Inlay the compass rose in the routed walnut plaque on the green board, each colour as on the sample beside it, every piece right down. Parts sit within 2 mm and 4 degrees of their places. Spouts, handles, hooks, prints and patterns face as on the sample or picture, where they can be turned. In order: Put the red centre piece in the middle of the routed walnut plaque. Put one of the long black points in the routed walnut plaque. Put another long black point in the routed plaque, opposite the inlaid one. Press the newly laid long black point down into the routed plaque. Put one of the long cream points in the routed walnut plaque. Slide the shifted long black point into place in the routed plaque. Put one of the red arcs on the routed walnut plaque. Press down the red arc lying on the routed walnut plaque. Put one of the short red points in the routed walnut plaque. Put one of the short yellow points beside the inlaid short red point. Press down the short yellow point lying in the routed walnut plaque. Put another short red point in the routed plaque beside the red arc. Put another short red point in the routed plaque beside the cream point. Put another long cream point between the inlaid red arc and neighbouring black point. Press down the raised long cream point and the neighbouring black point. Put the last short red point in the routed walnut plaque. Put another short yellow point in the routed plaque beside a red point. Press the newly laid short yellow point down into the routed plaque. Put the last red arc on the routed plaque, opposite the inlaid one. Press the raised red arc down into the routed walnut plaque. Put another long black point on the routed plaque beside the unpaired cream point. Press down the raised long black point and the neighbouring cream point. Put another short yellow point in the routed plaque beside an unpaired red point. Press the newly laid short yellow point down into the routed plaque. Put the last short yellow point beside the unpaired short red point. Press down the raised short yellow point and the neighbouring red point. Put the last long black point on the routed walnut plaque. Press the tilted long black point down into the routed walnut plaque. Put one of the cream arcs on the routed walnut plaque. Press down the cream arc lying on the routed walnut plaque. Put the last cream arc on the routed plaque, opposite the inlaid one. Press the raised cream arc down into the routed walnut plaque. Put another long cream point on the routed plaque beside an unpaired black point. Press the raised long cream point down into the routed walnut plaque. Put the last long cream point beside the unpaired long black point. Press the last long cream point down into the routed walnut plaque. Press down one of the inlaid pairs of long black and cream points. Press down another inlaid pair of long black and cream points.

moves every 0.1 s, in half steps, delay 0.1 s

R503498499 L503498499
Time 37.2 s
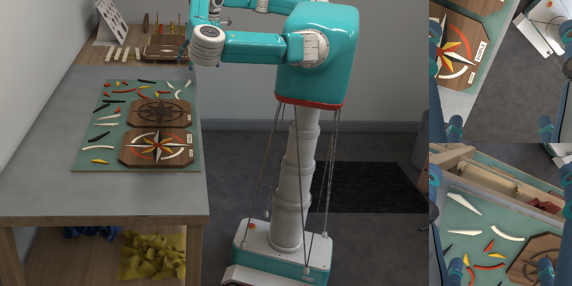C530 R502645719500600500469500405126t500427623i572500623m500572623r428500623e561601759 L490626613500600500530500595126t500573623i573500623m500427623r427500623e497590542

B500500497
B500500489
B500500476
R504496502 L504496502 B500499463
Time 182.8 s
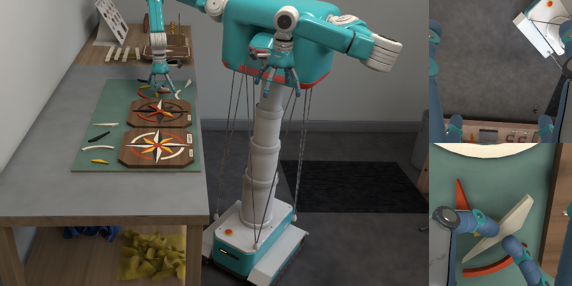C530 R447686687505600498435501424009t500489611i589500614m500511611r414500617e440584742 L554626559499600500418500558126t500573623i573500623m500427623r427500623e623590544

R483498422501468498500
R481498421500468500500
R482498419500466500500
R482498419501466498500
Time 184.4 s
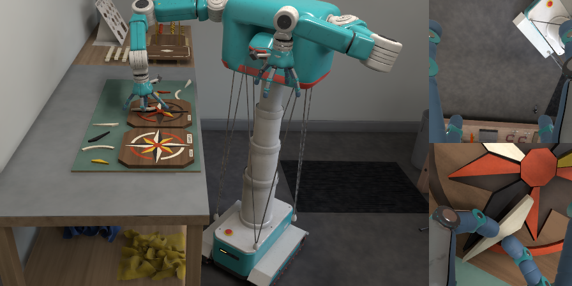C530 R436689639508600503498504400009t500489611i589500614m500511611r414500617e429608704 L553626559500600500418500558126t500573623i573500623m500427623r427500623e623590544

hold
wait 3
R502502501501500503500
R504508502
R504510502
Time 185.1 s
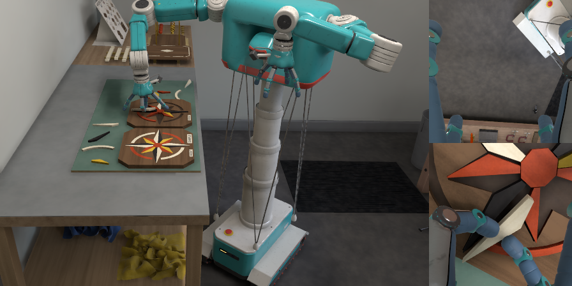C530 R436690639507600504498504400009t500489611i589500614m500511611r414500617e429608704 L553626559500600500418500558126t500573623i573500623m500427623r427500623e623590544

R499508502
hold
R502500501
R504500502
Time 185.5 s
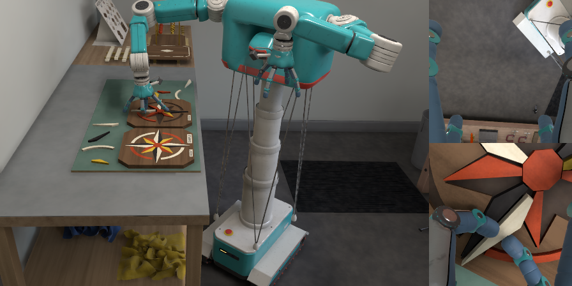C530 R436692639507600504498504400009t500489611i589500614m500511611r414500617e430609703 L553626559500600500418500558126t500573623i573500623m500427623r427500623e623590544

R504498504
R506496505
R504498504
hold
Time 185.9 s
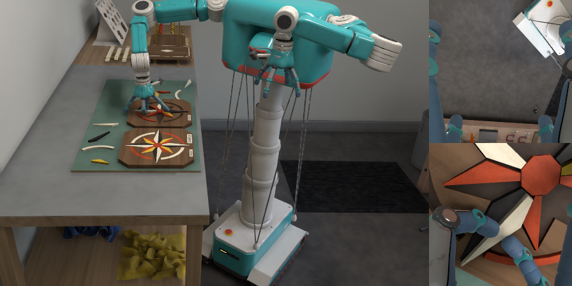C530 R437692640507600504498504400009t500489611i589500614m500511611r414500617e430609704 L553626559500600500418500558126t500573623i573500623m500427623r427500623e623590544

hold
R502500501
R502502501
hold
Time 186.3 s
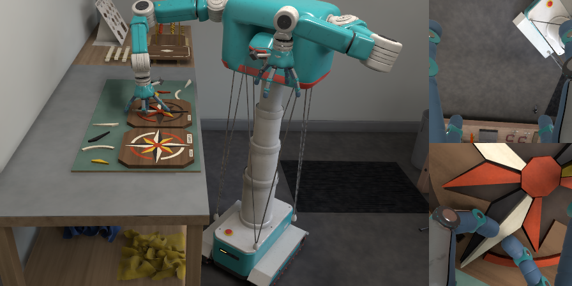C530 R437693640507600504498504400009t500489611i589500614m500511611r414500617e430609704 L553626559500600500418500558126t500573623i573500623m500427623r427500623e623590544

hold
Rt500502499m500497498
Rt500501500m500499500
R502496501t500499500m500501500
R502486501t500497500m500502500
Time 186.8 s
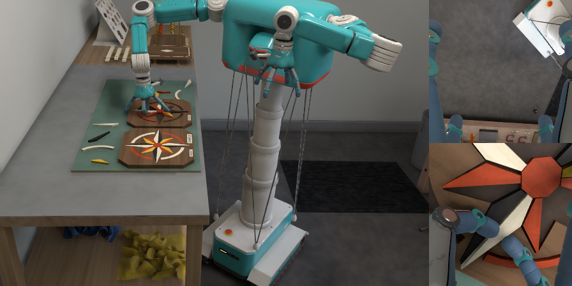C530 R437693640507600504498504400009t500489611i589500614m500511611r414500617e430609704 L554626559500600500418500558126t500573623i573500623m500427623r427500623e623590544

R504472502t500496500m500504500
R520466501499500488500t500493500i502500498m500508500r496500497
R537468498498500477500t500494500i505500496r493500495
R546470498498500472500i504500497r492500494
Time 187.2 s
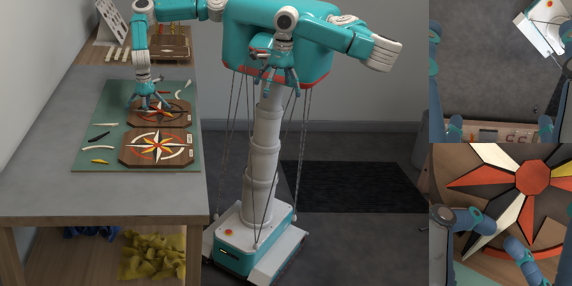C530 R439688640510599504498504400016t500485611i590500614m500515611r414500616e429607705 L554626559500600500418500558126t500573623i573500623m500427623r427500623e623590544

R546472498497500470500i506500495r493500495e499492506
R544474497496500467500r495500496
R539474497496502467500i503500497
R536474500498502468500
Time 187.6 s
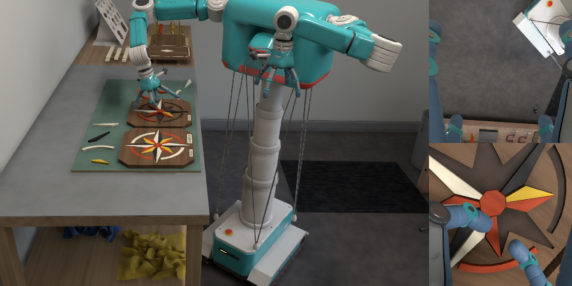C530 R450682639532595502499502400025t500481611i594500610m500520611r405500610e429606706 L554626559500600500418500558126t500573623i573500623m500427623r427500623e623590544

R530474502498500468500r499500499
R524476501496500467500i503500497r498500498
R518478500496500467500i503500497
R512486499496500471500
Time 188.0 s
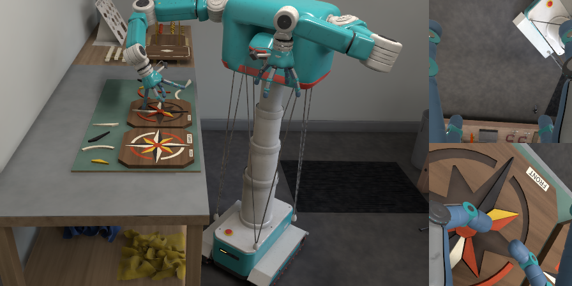C530 R457677639555584500499501400026t500481611i593500611m500520611r405500610e430608708 L554626559499600500418500558126t500573623i573500623m500427623r427500623e623590544

R504492500498500477500
R502500501500500487500
R502508501500500496500
R502510501
